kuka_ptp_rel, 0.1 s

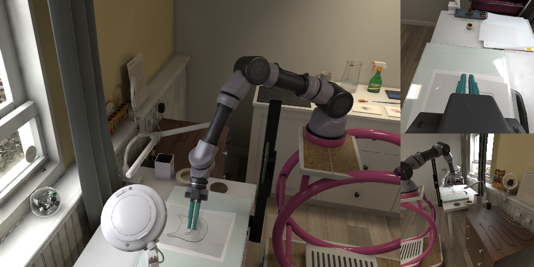R joints -28 62 20 87 -122 -19 80, 701 482 200, 0 62 -79, 100 0 0, 6. Camera 479 1451 1173, 18 -84 -50, -98 -22 3

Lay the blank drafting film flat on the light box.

PTP_REL {A1 -1.26, A2 1.77, A3 -0.88, A4 -1.73, A5 -0.52, A6 0.35, A7 0.84}
GRIP(8.1)
